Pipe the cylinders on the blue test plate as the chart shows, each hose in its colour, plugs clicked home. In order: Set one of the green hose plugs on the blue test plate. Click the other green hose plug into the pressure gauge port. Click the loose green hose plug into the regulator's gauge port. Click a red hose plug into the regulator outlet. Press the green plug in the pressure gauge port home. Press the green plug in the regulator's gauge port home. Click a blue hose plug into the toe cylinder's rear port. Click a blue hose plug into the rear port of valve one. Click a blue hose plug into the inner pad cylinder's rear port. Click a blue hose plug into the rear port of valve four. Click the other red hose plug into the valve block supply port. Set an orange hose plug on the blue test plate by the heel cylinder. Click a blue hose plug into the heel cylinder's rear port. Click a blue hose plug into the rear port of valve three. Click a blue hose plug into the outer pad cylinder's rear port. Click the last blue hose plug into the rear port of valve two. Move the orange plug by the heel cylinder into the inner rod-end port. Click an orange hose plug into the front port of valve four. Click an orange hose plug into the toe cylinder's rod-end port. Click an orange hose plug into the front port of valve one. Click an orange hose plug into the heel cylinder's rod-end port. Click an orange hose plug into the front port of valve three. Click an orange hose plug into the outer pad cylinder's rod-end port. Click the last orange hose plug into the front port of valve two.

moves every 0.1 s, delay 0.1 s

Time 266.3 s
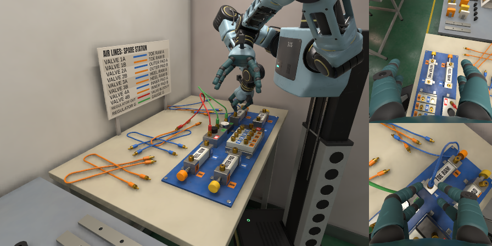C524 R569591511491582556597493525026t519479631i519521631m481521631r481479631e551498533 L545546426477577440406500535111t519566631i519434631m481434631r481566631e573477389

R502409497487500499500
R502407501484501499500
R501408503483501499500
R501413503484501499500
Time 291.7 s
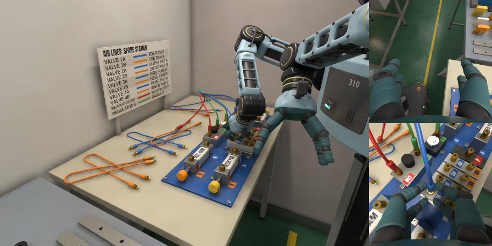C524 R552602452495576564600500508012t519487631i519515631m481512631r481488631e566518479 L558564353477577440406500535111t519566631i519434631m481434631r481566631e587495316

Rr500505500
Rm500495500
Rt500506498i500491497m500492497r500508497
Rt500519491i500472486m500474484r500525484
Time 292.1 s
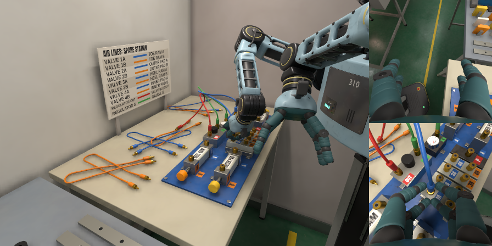C524 R552602452495576564600500508015t519485631i519516631m481507631r481493631e566518479 L558564353477577440406500535111t519566631i519434631m481434631r481566631e587495316

Rt500502500i500498500m500498499r500503499
Rt500513494i500481490m500479488r500521488
Rt500524486i500465477m500465473r500535473
Rt500531479i500456464m500457460r500542460
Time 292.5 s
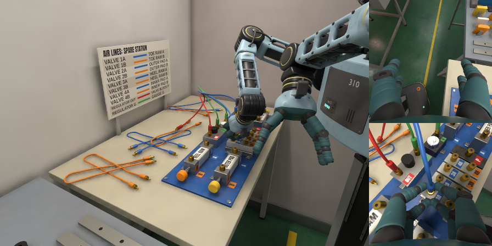C524 R552602452495576564600500508010t519487631i519514631m481506631r481494631e566518479 L558564353477577440406500535111t519566631i519434631m481434631r481566631e587495316

R501501500504500501500i500457465
R501502499508500501500t500529481
R501504498508500501500r500541461
R501505498
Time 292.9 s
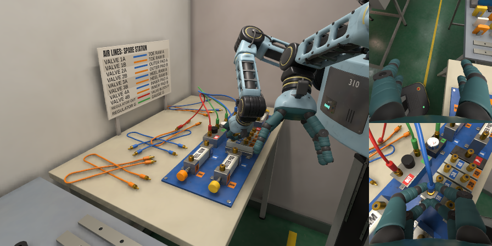C524 R552603452495574567600500508008t519489629i519513630m481504630r481495630e565518477 L558564353477577440406500535111t519566631i519434631m481434631r481566631e587495316

R501506500
R501507501
R501509501
R500510501
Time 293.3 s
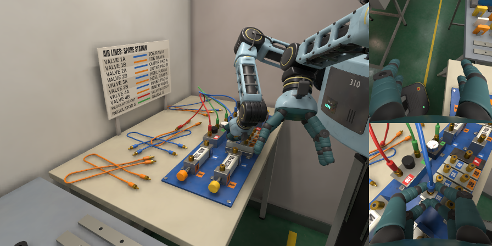C524 R552603452494571571600500508007t519490629i519513630m481504630r481495630e564520474 L559564353477577440406500535111t519566631i519434631m481434631r481566631e587495316

R500510501
R500510501
hold
hold
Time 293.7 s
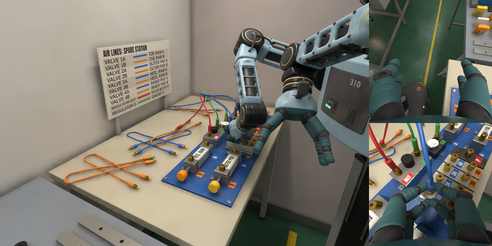C524 R552605452494570571600500508007t520490629i519513630m481504630r481495630e564521473 L559564353477577440406500535111t519566631i519434631m481434631r481566631e587495316

R500504502
R500501502
hold
R501501501
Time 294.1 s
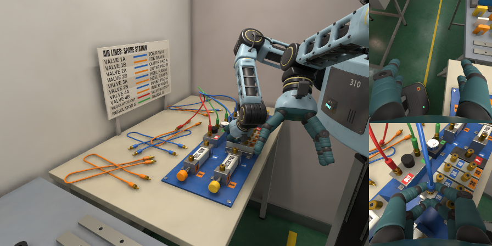C524 R552605452494570571600500508007t520490629i519513630m481504630r481495630e564521473 L559564353477577440406500535111t519566631i519434631m481434631r481566631e586495316

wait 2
R501501501t499524486i500463475m500464471r500536471
Rt500510496i500484493m500484492r500516492
Rt500499500i500501500m500501500r500499500
Rt500497500i500503500m500503500r500497500
R501500499t500496500i500505500m500505500r500495500
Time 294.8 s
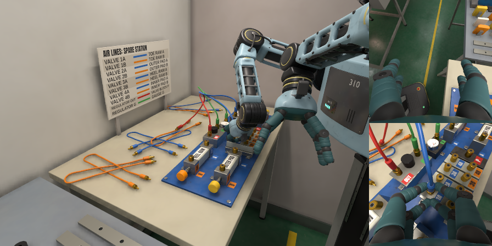C524 R552605452494571570600500508010t519488630i519514630m481505631r481494631e564520474 L559564353477577440406500535111t519566631i519434631m481434631r481566631e587495316

R501496497t500490501i500509500m500513500r500487500
R502484489t500489501i500509500m500513500
R503468483t499495501i500503500r500490500
R503446481495500500500i500499501e513471504
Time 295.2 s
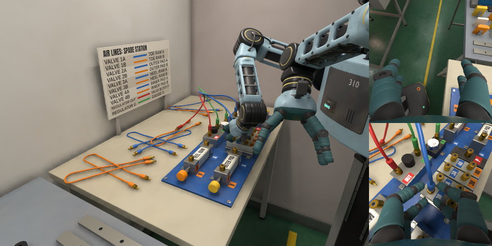C524 R552603451494571570600500508026t519480630i519522630m481515631r481484631e564520474 L558564353477577440406500535111t519566631i519434631m481434631r481566631e587495316

R502426484490500499500e524459519
R502414490482500498500e538450536
R502410496476500498500m500501500r500499500e544458548
R502414500474500498500e543471550
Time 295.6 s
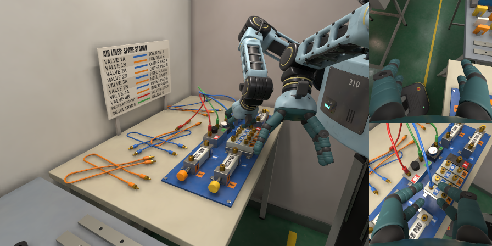C524 R553583445495578563600500508026t518479631i519521631m481520631r481480631e571508478 L558564353478577440406500535111t519566631i519434631m481434631r481566631e587495316

R502422501476500498500e536484544
R501439501482500498500e526491529
R501457501488500498500e519492516
R501476500e511494506
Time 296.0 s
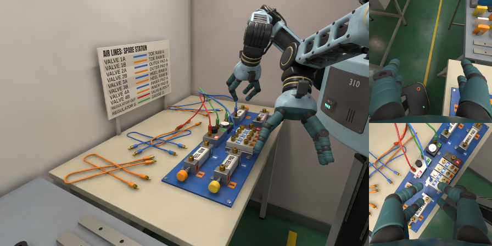C524 R553557444496592539600501508026t518479631i519521631m481521631r481479631e584500493 L559564353477577440406500535111t519566631i519434631m481434631r481566631e587495316

hold
R501496500
hold
hold
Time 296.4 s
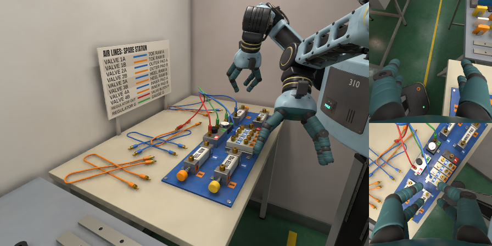C524 R553551444497594534600500508026t518479631i519521631m481521631r481479631e587498495 L558564353477577440406500535111t519566631i519434631m481434631r481566631e587495316

R501499500 L501499500
R501496500e500496499 L501496500e499497500
R501490500e500490500 L501490500e499490500
R501482500e499482500 L501482500e499482500
R502474500e499476500 L502474500e500476500
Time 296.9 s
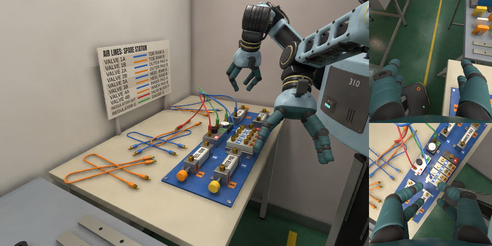C524 R553550444497594534600500508026t518479631i519521631m481521631r481479631e587497494 L558563353477577440406500535111t519566631i519434631m481434631r481566631e587494316

R502468500e500472499 L502468500e501472499
R502467500e500471499 L501467500e501471499
R501467500e500471499 L501467500e501471499
R501470500e500472499 L501470500e500472500
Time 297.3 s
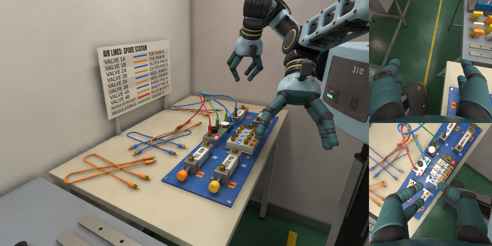C524 R553541444497594534600500508026t518479631i519521631m481521631r481479631e587489494 L559553353477577440406500535111t519566631i519434631m481434631r481566631e587485316

R501471500e500473499 L501471500e500473500
R501474500e499474500 L501474500e499474500
R501473500e499474500 L501473500e499474500
R501474500e499474500 L501474500e499473500
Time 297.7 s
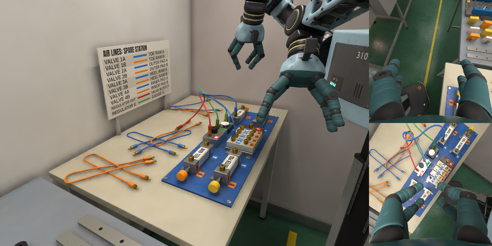C524 R553531444497594534600500508026t518479631i519521631m481521631r481479631e587479494 L558544353478577440406500535111t519566631i519434631m481434631r481566631e587476316

R501473500e499473499 L501474500e499473500
R501473500e499473499 L501473500e500473500
R502473500e499473499 L502473500e499474500
R502476499e499474500 L502476500e498474501
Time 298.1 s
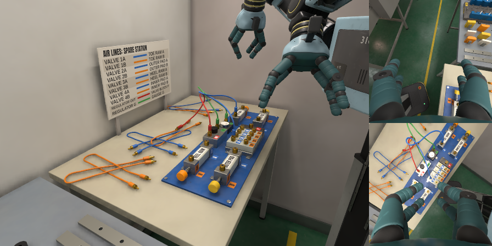C524 R553522444497594534600500508026t518479631i519521631m481521631r481479631e587470494 L558535353477577440406500535111t519566631i519434631m481434631r481566631e587467316

R502482499e498477500 L501482500e497477501
R501490500 L501490500
hold
hold
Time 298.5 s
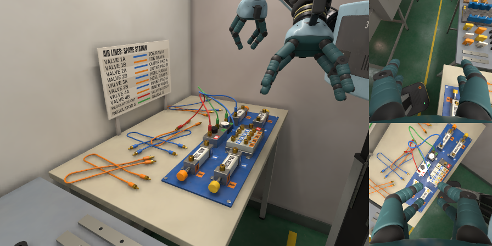C524 R553516444497594534600500508026t518479631i519521631m481521631r481479631e587463494 L558529353477577440406500535111t519566631i519434631m481434631r481566631e587460316

hold
hold
hold
B500498500
B502491500
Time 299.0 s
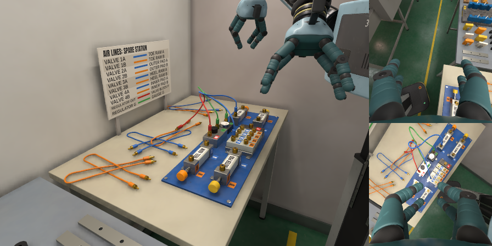C524 R553516444497594534600500508026t518479631i519521631m481521631r481479631e587463495 L558528353477577440406500535111t519566631i519434631m481434631r481566631e587459316

L501499500 B504480500
B506470500
B507461500
B509453500
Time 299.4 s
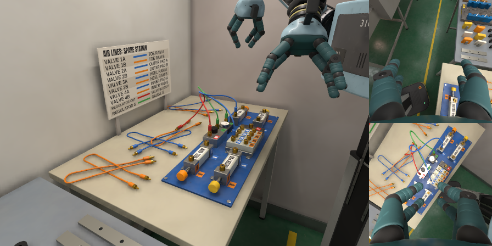C524 R552515450497594535600500508026t518479631i519521631m481521631r481479631e585463502 L557529359477577440406500535111t519566631i519434631m481434631r481566631e585459324

B510447500
R502499500 B511442499
B512440499
B512439500
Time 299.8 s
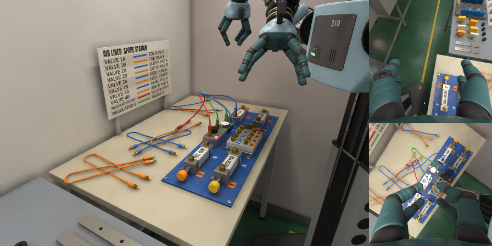C524 R547515474497594534600500508026t518479631i519521631m481521631r481479631e581463524 L553528383477577440406500535111t519566631i519434631m481434631r481566631e581459346

B511441500
B510444500
B510449500
B509455500
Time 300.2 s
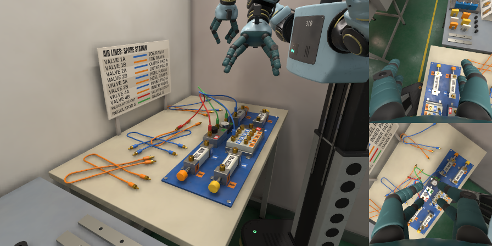C524 R542516500497594534600500508026t518479631i519521631m481521631r481479631e577462550 L548528409477576440406500535111t519566631i519434631m481434631r481566631e576459371

B507463499
B505472500
B503483500
B502493500
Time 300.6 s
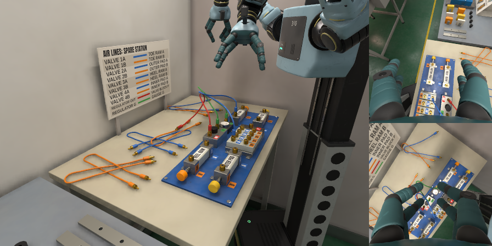C524 R539516517498594534600500508026t518479631i519521631m481521631r481479631e573462566 L545528425477576440406500535111t519566631i519434631m481434631r481566631e573459388

hold
hold
hold
hold
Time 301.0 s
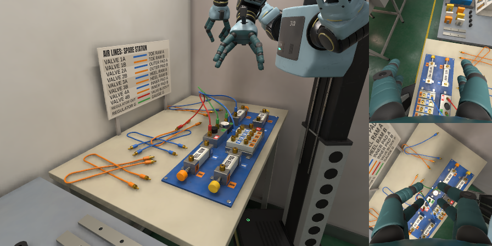C524 R539515517497594534600500508026t518479631i519521631m481521631r481479631e573462568 L545528426477577440406500535111t519566631i519434631m481434631r481566631e573459389

hold
R502504508499499499500
R504508513499497496500
R507517525497493492500
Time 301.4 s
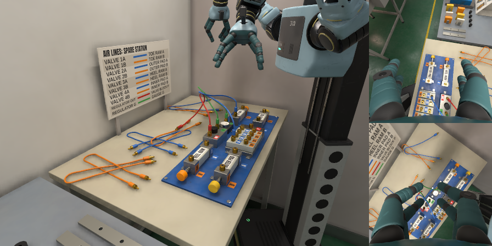C524 R539516518498594534600500508026t518479631i519521631m481521631r481479631e573463568 L544528427477577440406500535111t519566631i519434631m481434631r481566631e573459390

R509526539496490487500
R511534553493485482500
R513539561490482478500
R514540564487479475500e525546546
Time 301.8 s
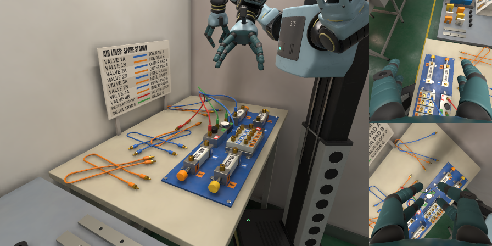C524 R541523529506595530598488518026t518479631i519521631m481521631r481479631e576471579 L544528426477577440406500535111t519566631i519434631m481434631r481566631e573459389

R514540564485478474500
R514541561484477474500
R512543558482476475500
R511547553479476476500
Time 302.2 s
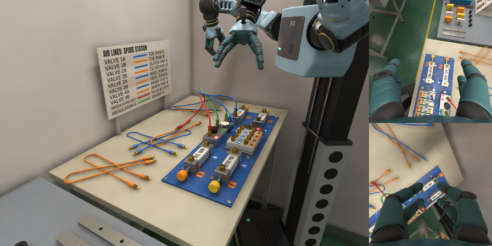C524 R546537550528594518583467545026t518479631i519521631m481521631r481479631e585486594 L544528427477577440406500535111t519566631i519434631m481434631r481566631e573459389

R509552548477477477500
R507559540476478478500
R504564532474479479500e487517497
R502568522473480481500e474514490
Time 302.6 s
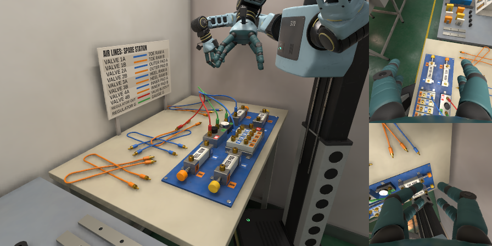C524 R549553566550586505557463573026t518479631i519521631m481521631r481479631e589497599 L545528427477577440406500535111t519566631i519434631m481434631r481566631e573459390

R500571516472482483500
R500575511472483485500
R499577509473486488500
R499576507477489491500
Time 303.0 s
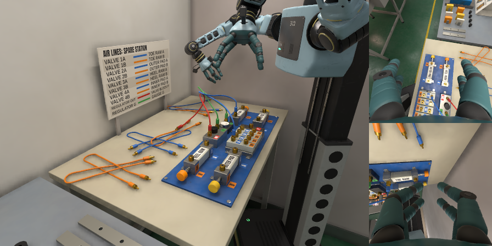C524 R550576573569572491533480592026t518479631i519521631m481521631r481479631e579503594 L544528427477577440406500535111t519566631i519434631m481434631r481566631e573459390

R500569505482492494500
R501555503489495497500
R501538500495497500500
R501522499
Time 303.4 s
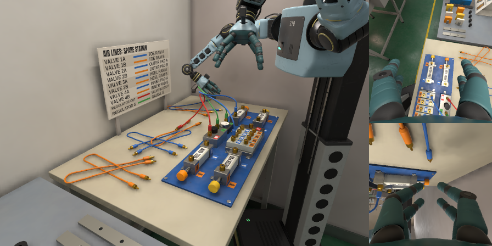C524 R550599575578561483522499598026t518479631i519521631m481521631r481479631e568518585 L544528427477577440406500535111t519566631i519434631m481434631r481566631e573459390

hold
hold
R500500499
hold
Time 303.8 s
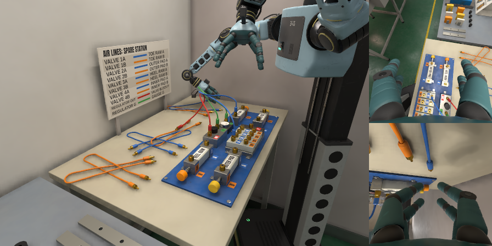C524 R550604575577561483521500598026t518479631i519521631m481521631r481479631e566521583 L545528427477577440406500535111t519566631i519434631m481434631r481566631e573459390

hold
R502501499t500502499i500494498m500496499r500504499
R504505498500499500500t500511497i500481493m500483494r500517494
R506512498500497500500t500504499i500492497m500493498r500507498
R508518497500496500500t500512496i500481492m500481492r500519492
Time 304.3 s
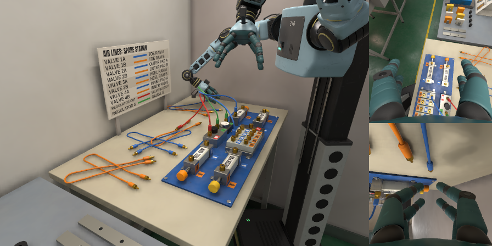C524 R550605575577562484520500598018t518482630i519516630m481517630r481483630e566522583 L544528427477577440406500535111t519566631i519434631m481434631r481566631e573459390

R508523497501495500500t500496502i500509503m500507503r500493503
R508525496501495500500i500510504
R506523497
R504519498500498501500
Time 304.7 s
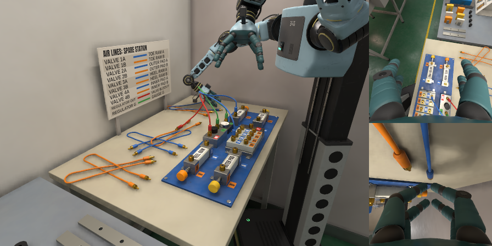C524 R552612574578561488515500599010t518485630i519511629m481512629r481488629e565526580 L544528427477577440406500535111t519566631i519434631m481434631r481566631e573459390

R502513499500499501500
hold
R501503499
hold
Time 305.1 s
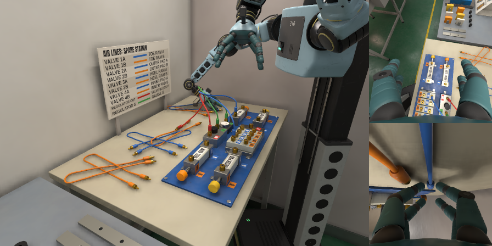C524 R553618574578561489514500599020t518482631i519518631m481518631r481482631e564530577 L544528427477577440406500535111t519566631i519434631m481434631r481566631e573459390

R501500499
Ri500501500
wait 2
R501501500t500504500i500496500m500496500r500504500
R501503500
Rt500504500i500496500m500495500r500504500
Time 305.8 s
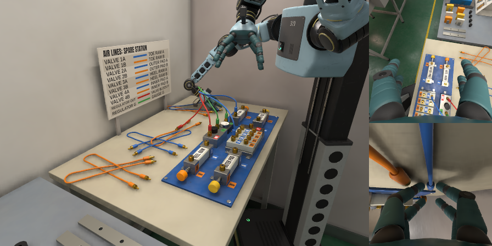C524 R553618574578562489514500599019t518482631i519518631m481518631r481482631e564530577 L545528426477577440406500535111t519566631i519434631m481434631r481566631e573459390

Rt500504500i500495500m500495500r500504500
Rt500504500m500496500r500504500
Rt500505500m500495500r500504500
Rt501500500i500497500m500495500r500504500
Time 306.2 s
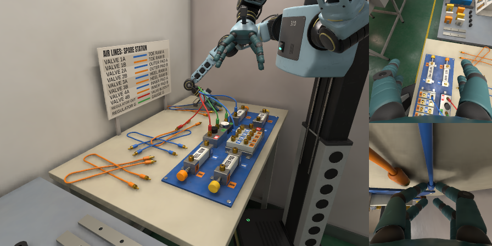C524 R553618574578562490514499599013t518487631i519517631m481512631r481487631e564530577 L545528426477577440406500535111t519566631i519434631m481434631r481566631e573459390

Ri500499500r500504500
Rm500495500r500504500
Rt500499500r500504500
R501501499t501500500m500499500r500501500
